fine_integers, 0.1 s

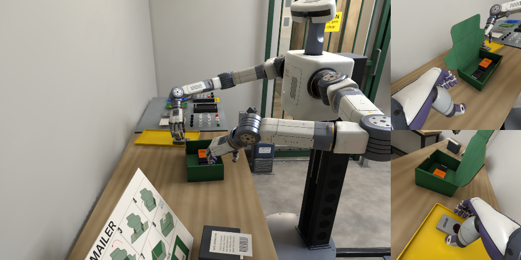R 616 -201 907, -17 4 -99, 26 97 0, 62, tips 15 8 125, 21 85 126, 4 85 125, -12 85 122, -27 88 109. L 486 291 1033, -20 -37 -91, -87 49 -1, 54, tips 15 -12 124, 21 -82 126, 4 -82 126, -13 -82 121, -28 -84 109. Base. Camera 660 1113 1528, -8 -91 -42, -99 10 -3
61614,-20054,90717,-3841,-29448,-303,6224,1493,781,12470,2143,8500,12569,383,8511,12534,-1241,8532,12165,-2728,8831,10935,48565,29087,103261,13850,-23801,3118,5435,1494,-1220,12437,2108,-8161,12579,400,-8150,12561,-1270,-8185,12140,-2763,-8399,10946,0,0,0

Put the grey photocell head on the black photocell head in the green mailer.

61593,-20116,88432,-3710,-29463,-282,6227,1484,746,12466,2143,8572,12568,386,8578,12535,-1239,8550,12166,-2733,8779,10935,48589,29084,103259,13827,-23828,3098,5446,1501,-1181,12466,2104,-8186,12565,403,-8167,12565,-1267,-8202,12142,-2767,-8317,10924,-14,3,-1
